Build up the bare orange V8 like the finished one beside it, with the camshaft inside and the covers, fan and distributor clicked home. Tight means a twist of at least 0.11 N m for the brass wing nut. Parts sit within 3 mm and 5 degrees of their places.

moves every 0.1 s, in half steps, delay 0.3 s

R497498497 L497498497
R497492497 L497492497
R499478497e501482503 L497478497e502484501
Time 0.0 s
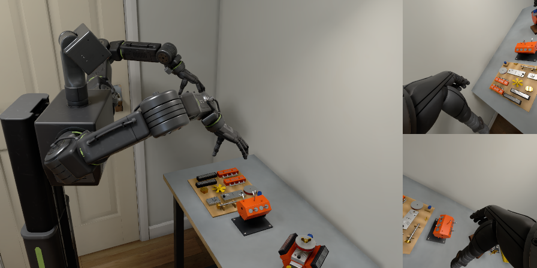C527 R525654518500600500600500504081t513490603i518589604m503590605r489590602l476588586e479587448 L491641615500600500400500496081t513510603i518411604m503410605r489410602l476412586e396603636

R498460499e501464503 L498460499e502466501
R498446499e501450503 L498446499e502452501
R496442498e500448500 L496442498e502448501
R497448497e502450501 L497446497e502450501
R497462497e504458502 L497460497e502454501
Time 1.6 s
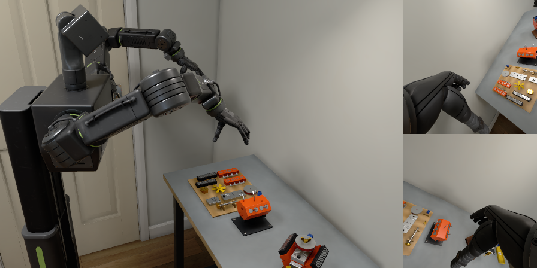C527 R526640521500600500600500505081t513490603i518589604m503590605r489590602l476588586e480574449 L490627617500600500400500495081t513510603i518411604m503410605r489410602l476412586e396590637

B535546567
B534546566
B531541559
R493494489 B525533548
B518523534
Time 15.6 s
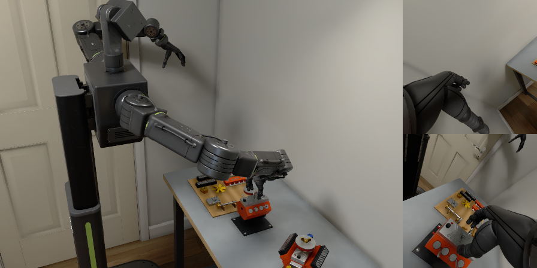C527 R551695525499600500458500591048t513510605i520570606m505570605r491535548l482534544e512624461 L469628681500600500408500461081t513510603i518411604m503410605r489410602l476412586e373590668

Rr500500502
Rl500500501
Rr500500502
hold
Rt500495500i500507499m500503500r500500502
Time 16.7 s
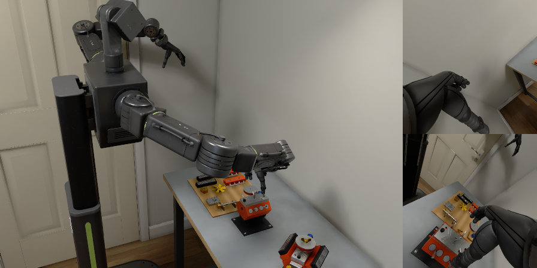C527 R551688525499600500458500591081t512487602i519594599m505590602r491539579l483533565e511621459 L469628681500600500408500461081t513510603i518411604m503410605r489410602l476412586e373591668

Rt500497497r501513493l501516486
R497500500t501502502i500498502m500498503r500499502l503499501
R496502510494506500500t500504503i500495504m500496504r500496504
R496506521486514503500m500495504
R494512540475526503500t500504503i500496504m500494504r500495503
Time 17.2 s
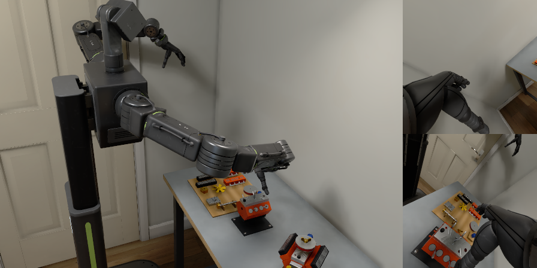C527 R551688525499600500458500591081t512469590i518610590m504610591r489610589l473603572e511621459 L469628681500600500408500461081t513510603i518411604m503410605r489410602l476412586e373591668

R490518555465536504500i500496503
R489522568456542504500t500502502i500496503m500497503
R489524571453546504500t500503502r500499501
R487526572452548503500t500501500m500499500e551484590
R489526574455550500500t500505502i500496502m500497501e548484599
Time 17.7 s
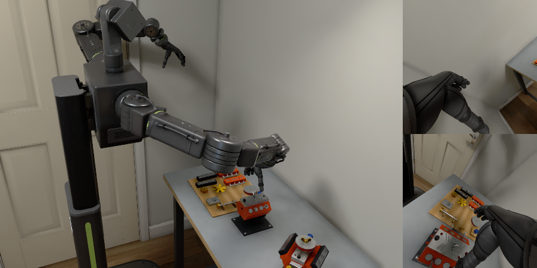C527 R550691532495599484474515595081t513474594i518603595m504603597r489602594l476599577e514621464 L469628681500600500408500461081t513510603i518411604m503410605r489410602l476412586e373591668

R489528576462554496500t500501500i500501500m500499500e540486596
R487530578470558487500t500504503i500498501m500498501
R486528579477558477500t500507504i500497502m500498501
R483528579484558470500t500510505i500494502m500497501
R483528579490558467500t500509504i500495502
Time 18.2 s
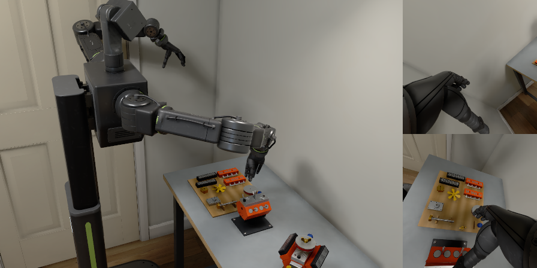C527 R548697548482588455509547588081t513478596i518600597m504600598r489602595l476599577e525618483 L469628681500600500408500461081t513510603i518411604m503410605r489410602l476412586e373590668

R483530579496558465500t500494497i500504498m500503499
R483530579506558466500
R482530581518554467500e501520564
R483528576531550469500
R482528572541546470500
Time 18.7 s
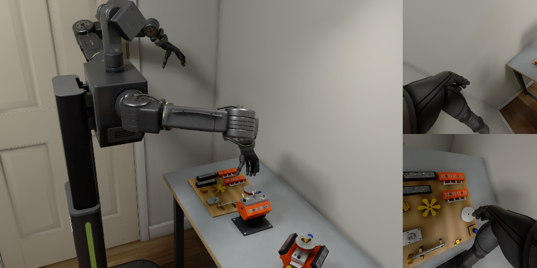C527 R545704565481587454555548568081t513484600i518598599m504599599r489602595l476599577e529618502 L469628681500600500408500461081t513510603i518411604m503410605r489410602l476412586e373590668

R483530568547542470500
R483530565547538473500
R485534555540532477500
R487536541531524483500
R493540521518516490500e487546518
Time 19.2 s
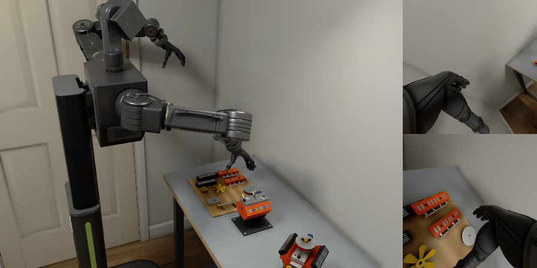C527 R541711583491598483585516550081t513478597i518601597m504602598r489602595l476599577e529625512 L469628681500600500408500461081t513510603i518411604m503410605r489410602l476412586e373590668

R496538507e492528514
R499526499
hold
hold
hold
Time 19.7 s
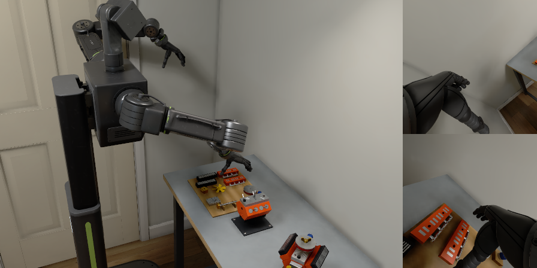C527 R540719591499600500592500539081t513478597i518601597m504602598r489602595l476599577e526636516 L469628682500600500408500461081t513510603i518411604m503410605r489410602l476412586e373590668

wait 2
R500516500
R501532501500500497500
R500544503
R500544500t500501501i500498501m500498501r500499501l500499501
R499532499t500504502
Rt500501501i500498502m500498502r500498501l500498502
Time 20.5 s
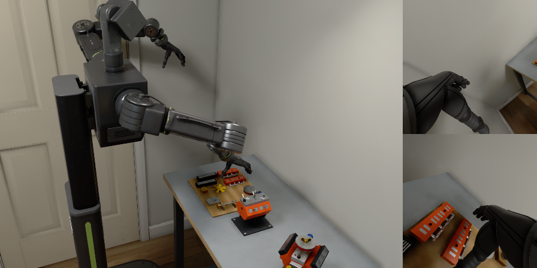C527 R540722592500600500592500539081t513478597i518601597m504602598r489602595l476599577e525639517 L469628681500600500408500461081t513510603i518411604m503410605r489410602l476412586e373590668

R499506496t500503501i501500500m499500500r500496502l500497503
R499504496t500504502i500498501m500498500r500494504l500495504
R500502497t500503502i500495503m500495503r500496503
Rr500496503l500496503
Rt500501501i500496503m500496503
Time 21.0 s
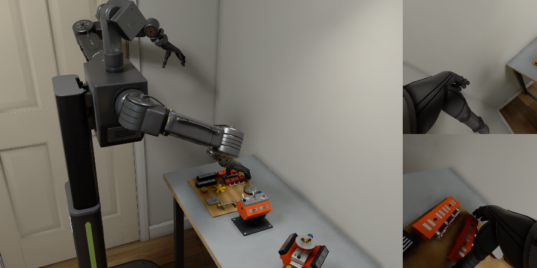C527 R540728592501600500592499539081t513480598i518599598m504600600r489600596l476597579e523643519 L469628681500600500408500461081t513510603i518411604m503410605r489410602l476412586e373590668

R499498499t500501501i500496503m500496503r500497502l500498502
Rt500503502m500497502r500498501
R499498499501500501500t500504502m500499500r500497501l500497502
Rt500508502i500494502m500499499r500495501l500496503
Rt501513503i500492503m500498500r500495501
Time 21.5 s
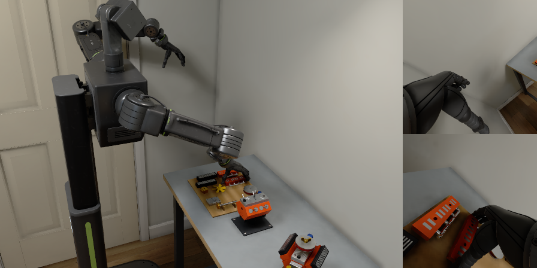C527 R540729592501600500592499539081t513484600i518594602m503594603r489594601l476591584e523643519 L469628682500600500408500461081t513510603i518411604m503410605r489410602l476412586e373590668

Rt501511502m500498500
Rt500513503i500491503m500497501
Rt500512503i499488504m500495501
R499498496
R499482496
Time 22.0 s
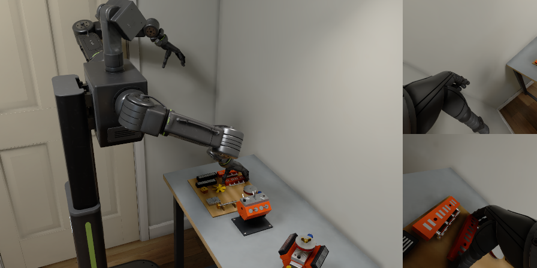C527 R540729592500600501592500539081t513488602i518594602m503593603r490588602l476586587e523643519 L469628681500600500408500461081t513510603i518411604m503410605r489410602l476412586e373590668

R499466496e510474493
R499454499
R499452499
R499466499
R500482497
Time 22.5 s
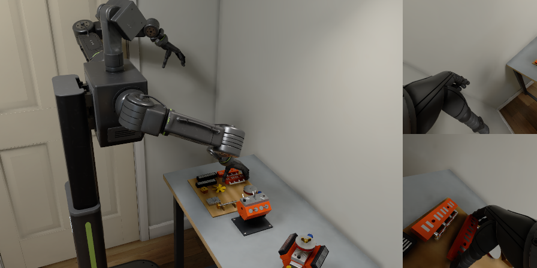C527 R540725592500600501592500539081t513487602i517594602m503592604r490588602l476586587e524642518 L469628681500600500408500461081t513510603i518411604m503410605r489410602l476412586e373590668

hold
hold
Rt499511502i500490503
hold
R499498499e491530483
Re479562468
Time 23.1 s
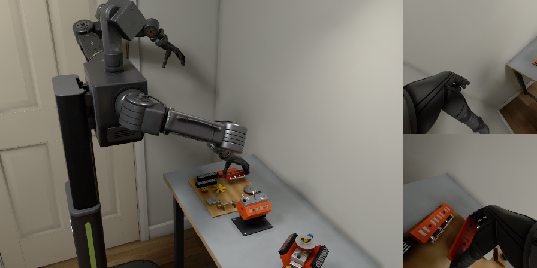C527 R540720592500600501592500539081t513488602i517593603m503593604r490588602l476586587e526638516 L469628681500600500408500461081t513510603i518411604m503410605r489410602l476412586e373590668

Re467584459
Re458588460
R499500496501500499500t498509502i500488504m500494501e450590468
Re445588473
Re439586482
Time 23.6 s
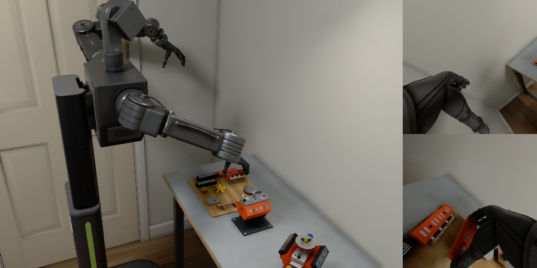C527 R540720592500600501592500539081t513489602i518594602m503593603r490588602l476586587e523646512 L469628682500600500408500461081t513510603i518411604m503410605r489410602l476412586e373590668

R500500497e434582490
Re426580500
Rt501511503i500490503e422574507
R500500494e441554509
Re466528506
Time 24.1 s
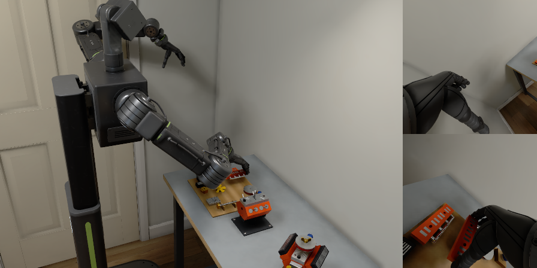C527 R540720592500600501592500540081t511487602i518592603m503592604r490588602l476586587e511665507 L469628682500600500408500461081t513510603i518411604m503410605r489410602l476412586e373590668

R500500497
hold
hold
hold
R500484492
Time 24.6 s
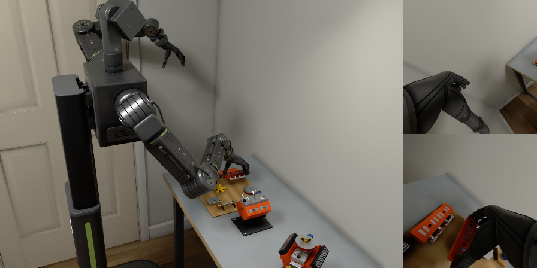C527 R540720592500600501592500539081t512487602i518592603m504592604r490588602l476586587e500675508 L469628682500600500408500461081t513510603i518411604m503410605r489410602l476412586e373590668

R501470482504500501500
R508458458510500504500
R514452435516500507500
R520446415521500510500
R521444405524500510500
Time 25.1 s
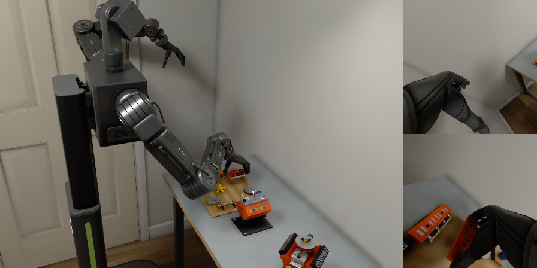C527 R540717590500600503592499539081t512487602i518592603m504592604r490588602l476586587e500675506 L469628682500600500408500461081t513510603i518411604m503410605r489410602l476412586e373590668

R520444401525500511500t501509502i499492503m500497501
R521446400525500511500t501505501i499494502e496450385
R522446401525500511500t500503500i499495501m500498500
R522446401525500511500t499501500m500498500
R523446401524500510500t498502500i499493502m500497500
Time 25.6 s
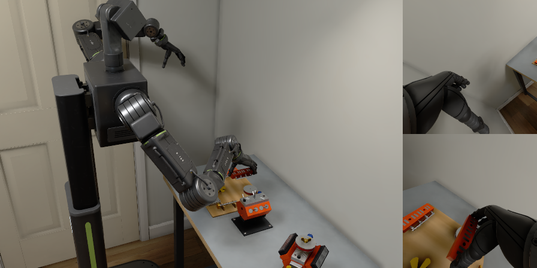C527 R545706572493598519592499539081t513488602i518593602m504593604r490588602l476586587e500670486 L469628681500600500408500461081t513510603i518411604m503410605r489410602l476412586e373590668

R521448400524500510500t499508502i500492503m500496501
R523450398525500511500t499513503i500491503m500496501
R521452397525500511500m500496501
R521456397525500511500t500512503i500489504m500494501l500499500
R522462395525500511500
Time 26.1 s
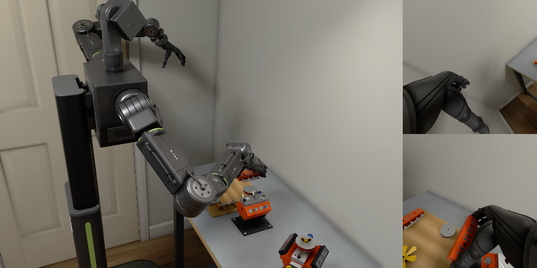C527 R549694551485592537592499539081t513487602i517592602m503592604r490588602l476586587e497656462 L469628681500600500408500461081t513510603i518411604m503410605r489410602l476412586e373590668

R524472394525500511500
R525482392525500511500
R522502398527502510500
R523522407527502510500
R518546419527500510500
